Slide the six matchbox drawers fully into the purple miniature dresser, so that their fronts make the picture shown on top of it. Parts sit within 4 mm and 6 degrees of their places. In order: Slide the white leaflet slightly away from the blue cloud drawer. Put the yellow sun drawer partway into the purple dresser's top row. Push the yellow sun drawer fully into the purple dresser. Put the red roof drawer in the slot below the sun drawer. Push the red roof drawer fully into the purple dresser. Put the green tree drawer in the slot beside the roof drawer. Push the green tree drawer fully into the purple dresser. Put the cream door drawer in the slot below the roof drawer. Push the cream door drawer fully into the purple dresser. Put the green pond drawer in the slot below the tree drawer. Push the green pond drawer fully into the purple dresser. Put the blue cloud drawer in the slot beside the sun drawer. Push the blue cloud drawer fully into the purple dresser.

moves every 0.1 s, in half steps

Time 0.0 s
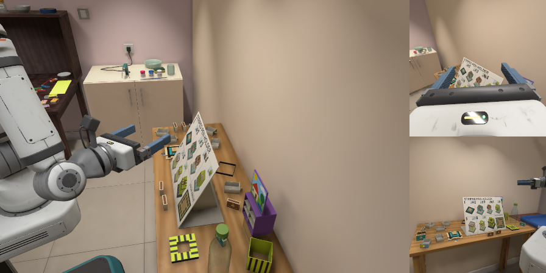C533 R469583386554507584584487447110e397503368

hold
B504500500
B513500500
B525500500
B535500500
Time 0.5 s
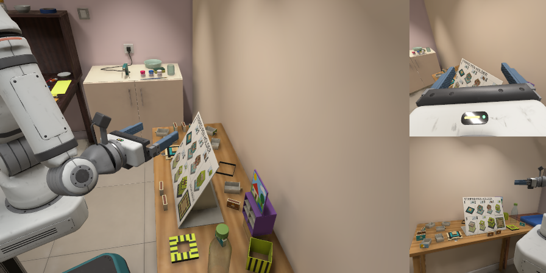C533 R476583390554507584584487447110e402503371

B540500500
B541500500
B537500500
B530500500
B519500499
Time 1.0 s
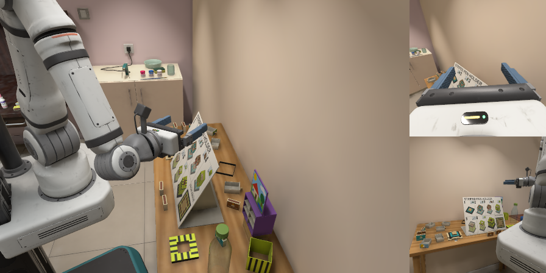C533 R492583400554507584584487447110e419503382

hold
hold
hold
hold
hold
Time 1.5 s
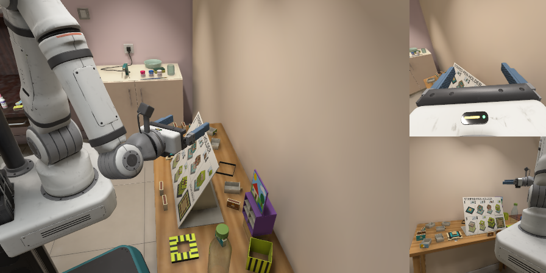C533 R493583401554507584584487447110e420503383

hold
hold
hold
R500502500 B500500500
R500512500e500514500
R500530500e498530500
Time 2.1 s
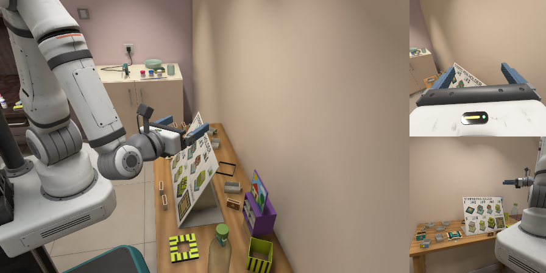C533 R492584401554507584584487447110e420504382

R500544500e502542500
R500550500e507546495
R500550500e507544495
R500544500e502542498
R500540500e500542500
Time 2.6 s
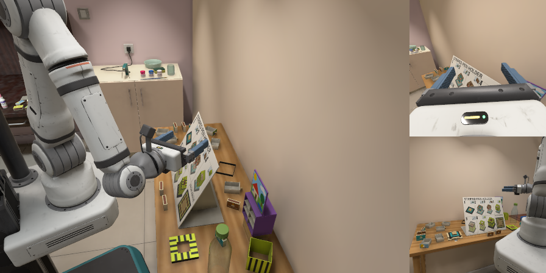C533 R492596401554507584584487447110e422515381

R500538500e496540503
R500528500e487538509
R500512500e487522509
hold
hold
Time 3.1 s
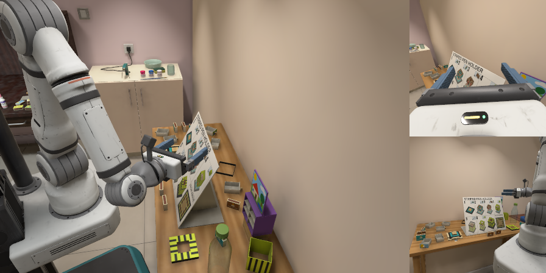C533 R492603401554507584584487447110e420523383

hold
hold
R501498504498496500460
R504496507498490502460
R509494516495480505460
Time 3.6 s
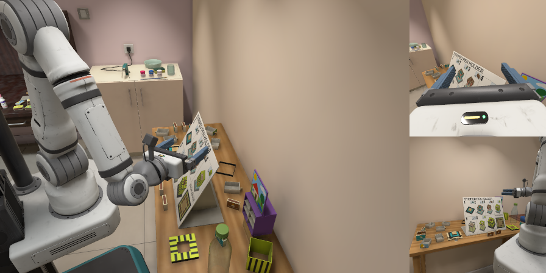C533 R493603401552508585585487449110e420523383

R513492524491472508500
R515492534486462511460
R516492542482456514468
R517496545477452517500
R513498546471450520500
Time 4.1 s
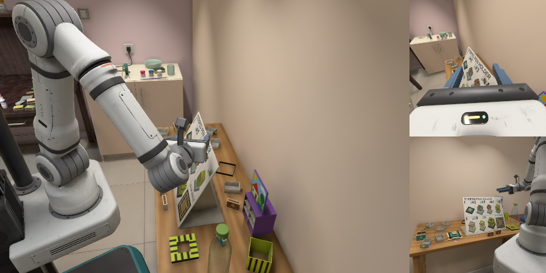C533 R497601411515526595599494486065e427524385

R511502543467454521500
R510506539464458522500
R509510537459460520500
R511510535457464519500
R513512532455470517500
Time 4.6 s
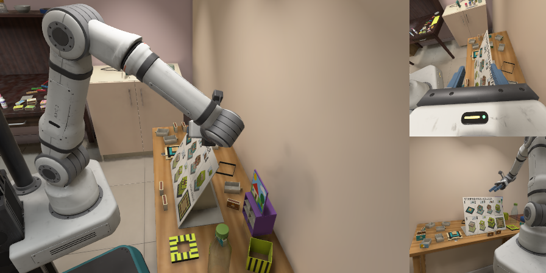C533 R500603421471557577596517523060e437527391

R514514530452474514500
R514516530449476510500
R516514529447478509500
R518514529446482505500
R518514529447484500500
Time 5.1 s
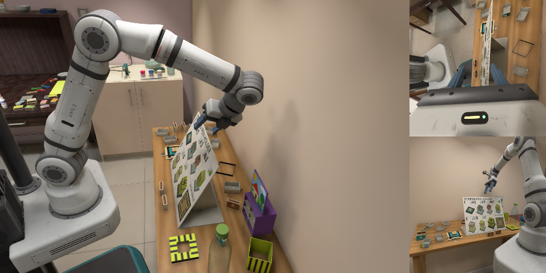C533 R504606428452581534587540529060e445530402

R518512529451488498500
R518510527454490495500
R515508522462492493500
R510506518470494494500
R507504513481498496500
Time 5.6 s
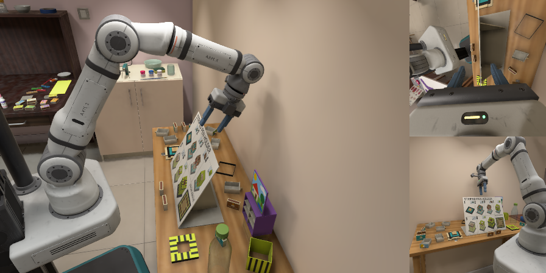C533 R509609435454589496587546519060e450534413

R505504507489498496500
R502500502
hold
hold
hold
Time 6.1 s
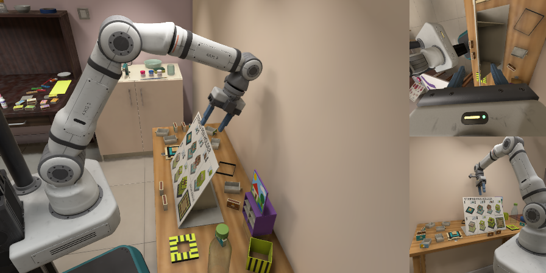C533 R510609436456589491587545518060e450535415

R494512499500502500500
R487526496
R478546492500502500500
R470560492
R464568493
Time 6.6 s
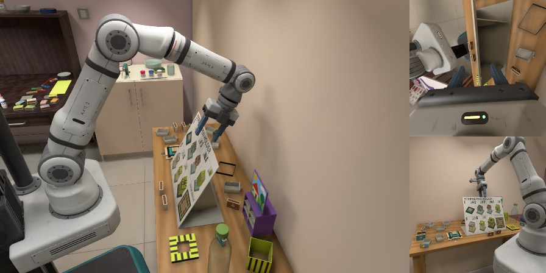C533 R504620435455589492588545516060e449534414

R466566493
R475550495
R483532497
R491516498
hold
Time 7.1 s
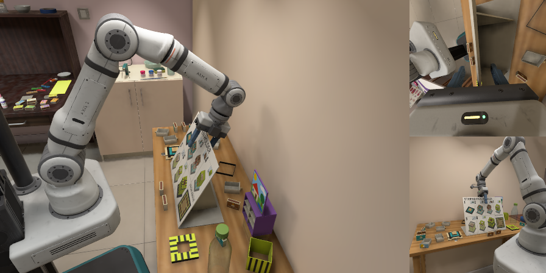C533 R499631434455589492588545517060e449533414

hold
hold
R500498500500502500494
hold
R500500500
R500500500500500500494
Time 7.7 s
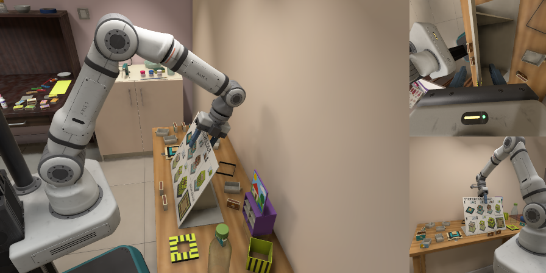C533 R499630434455589492588545516051e448533414

R500500500500500500494
R500500500500500500494
R498500500500500500494
R498500500500500500494
R500500500500498500494
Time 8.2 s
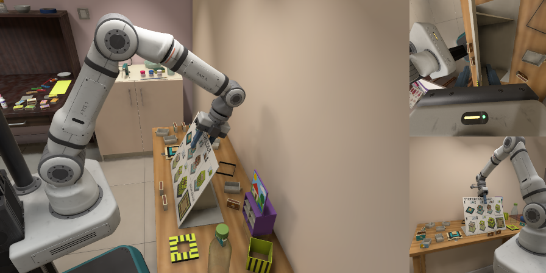C533 R499630434455589492588545516036e448533414

R500500500500498500494
R500500500500500500494
R500498500500502500494
R500498500500500500494
R500500500500500500494
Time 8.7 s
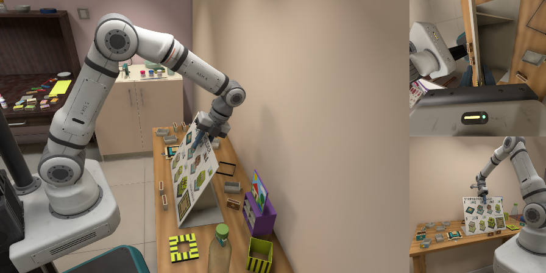C533 R499630434455589492588545516021e448533414

R500500500500500500494
R500500500500500500494
R500500500500500500494
R500500500500500500495
R500500500500500500496
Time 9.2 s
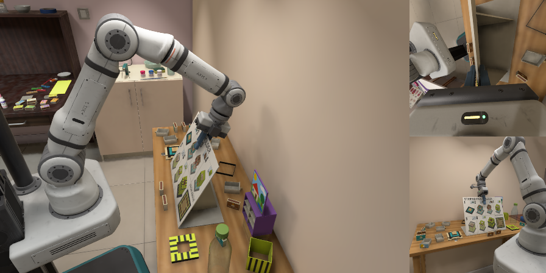C533 R499630434455589492588545516007e449534414

R500500500500500500497
hold
R498498498500500500497
hold
R500498500
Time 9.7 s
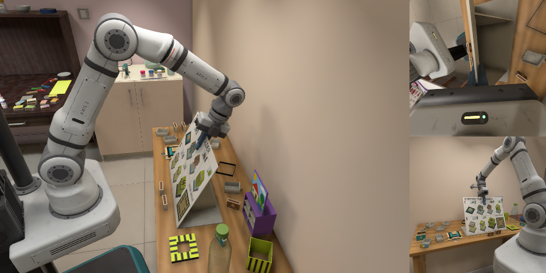C533 R499631434456589492588545516003e448533414

R500498500500500502504
hold
R500498500500500500500
hold
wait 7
R500490500499500504500
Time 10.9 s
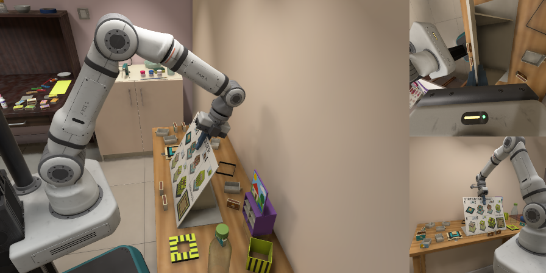C533 R499631434456589492588545516003e448533414

R498484500499500506500
R491488506499500504500
R482490514498500502500
R476492521
R474496522500500502500
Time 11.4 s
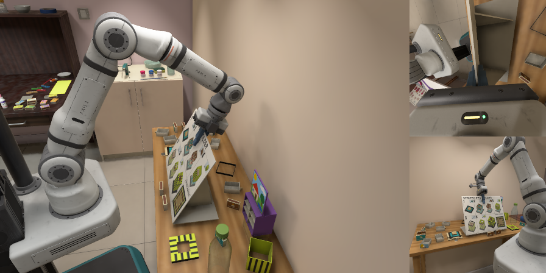C533 R496628437453588491586548516003e447533415

R479502516
R486506511500500498500
R495510503501500496500
R498508500
R500504500
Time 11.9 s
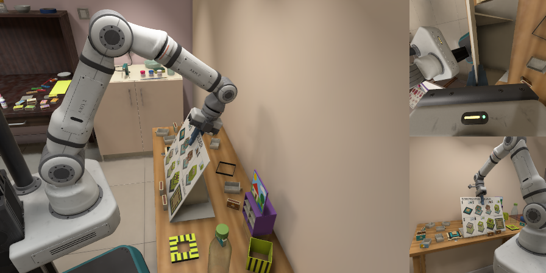C533 R493630439455589492587546516003e445532416

R500502500500500498538
hold
hold
R500498500
hold
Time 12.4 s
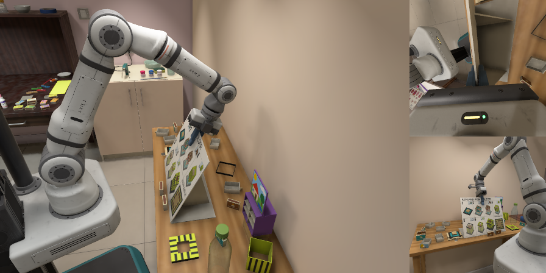C533 R493630439456589492588545516004e444531416

hold
hold
hold
hold
hold
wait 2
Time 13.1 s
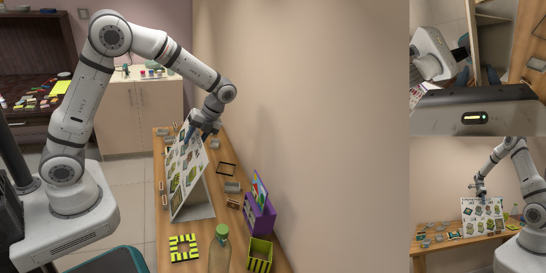C533 R493630439456589492588545516041e444532416

R504488501
R513474502
R525452505
R536432507
R538426505500498500500
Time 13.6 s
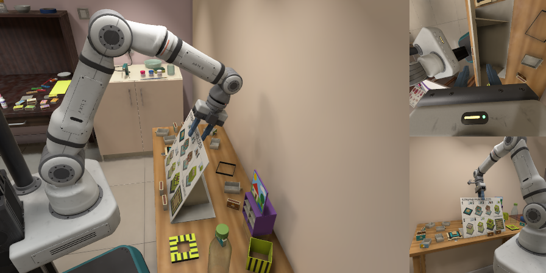C533 R498620440456589492588545516041e444532416

R535432499500496500540
R529452484500488498540
R524476467501478494540
R522494449502466489540
R523502430502456487540
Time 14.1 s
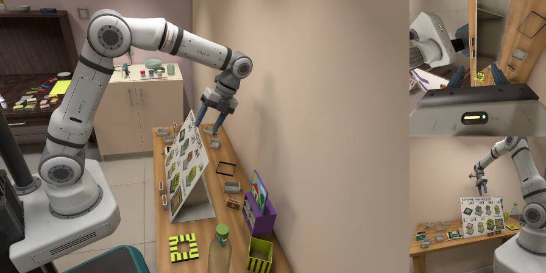C533 R506610434462591486586541531067e444531414

R526508415503448485534
R530510406507440484500
R533510402509438486500
R537512401510438488500
R540514402510438488500
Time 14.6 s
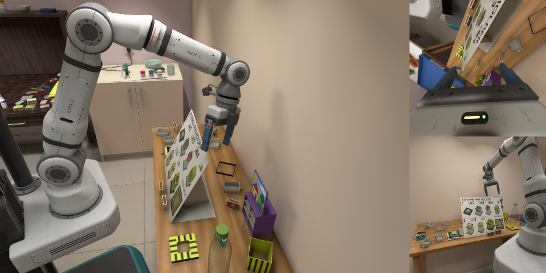C533 R514612408484596477561528574101e437527406

R540514404510440488500
R539516411511440484500
R537520419512440479500
R530520435513442471500
R525520452514446467500
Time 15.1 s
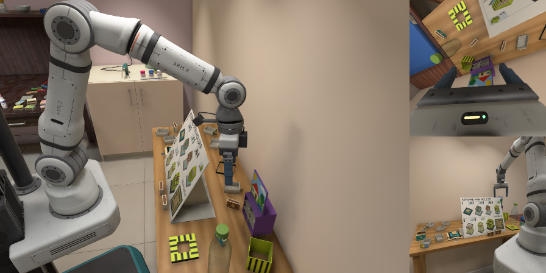C533 R524618386512598487514512598101e432524397

R518518468516452466500
R512516477514460469500
R507512486509472476500
R505506493507484484500
R504504497504490491500
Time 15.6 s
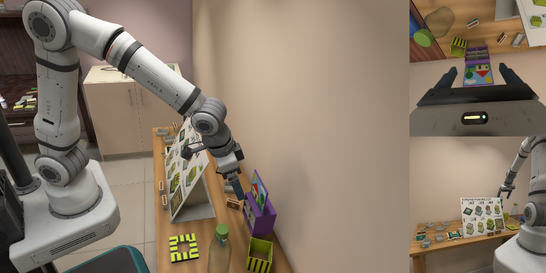C533 R526621381536593504485502599101e426523393

hold
R500500500502498500500
hold
hold
hold
hold
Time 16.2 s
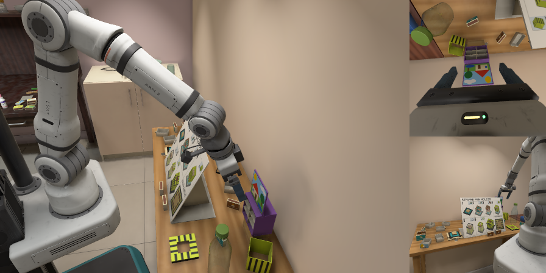C533 R527622380538592508481500598101e426523393

hold
R500502500
hold
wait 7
R494494511500502500460
R489488525
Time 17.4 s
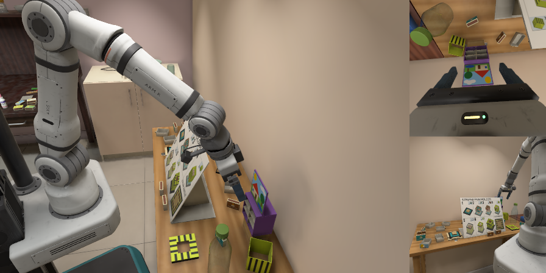C533 R526622381538592507482500598101e425523393

R478476545500502500500
R470468563500502500500
R458460584500504500500
R450460598500506500500
R447464604500506500500
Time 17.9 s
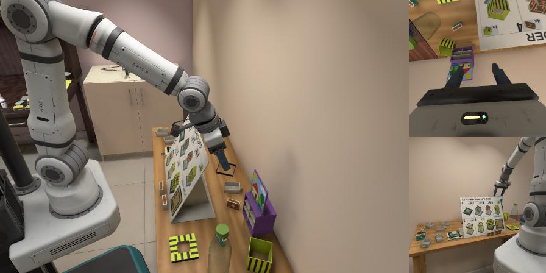C533 R517613400539592505485500599063e411520398

R444470605500506502500
R439478604500506502500
R437486604500504502500
R435500603500504502500
R433514601501506504500
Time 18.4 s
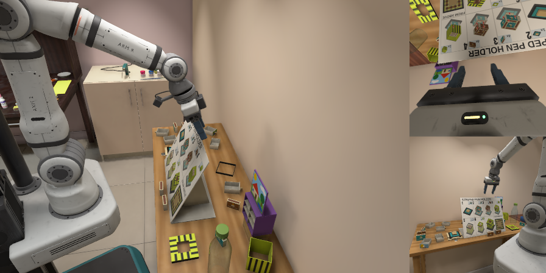C533 R503608425539592503490501600061e398519398

R430530598503506504500
R429544594503504504500
R432552589501504504500
R436556590
R441558593500504502500
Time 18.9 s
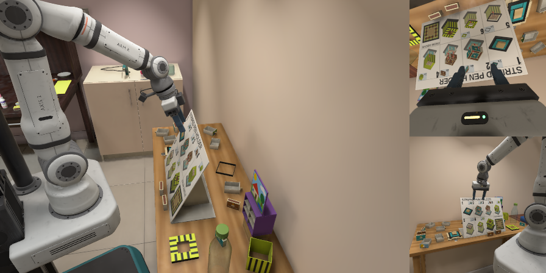C533 R484619453537593501496500600061e401519400

R442560595500504502500
R444560597501504504500
R448560596501504504500
R450560596
R450560598500502502500
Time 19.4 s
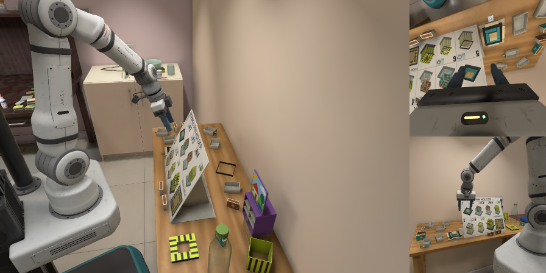C533 R469635479536593500500500600061e411522418

R450560598500504502500
R453562599500504502500
R454562599500502502500
R454560599500502502500
R454560599500504502500
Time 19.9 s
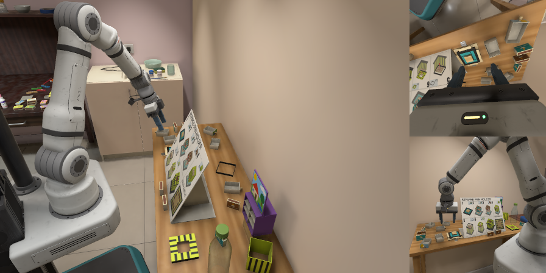C533 R458649503536593498503501600061e414531444

R456560596
R461556589502502502500
R467548580502502502500
R475536558
R483524538500502502500
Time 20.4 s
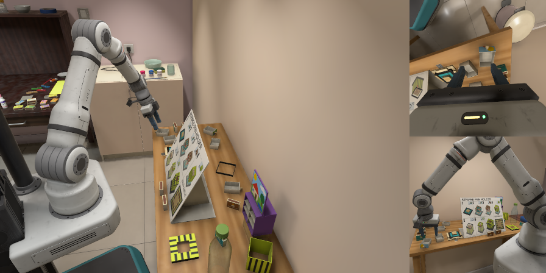C533 R447664528535594498505500600061e413545464

R492512520
R496508511
R497504507
R497502505
hold
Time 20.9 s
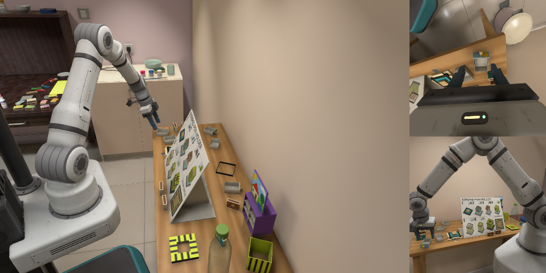C533 R446666532534594498506500600061e412548467

hold
hold
R503506505500502500500
R504514511500504500500
R509528513500506500500
R514540507
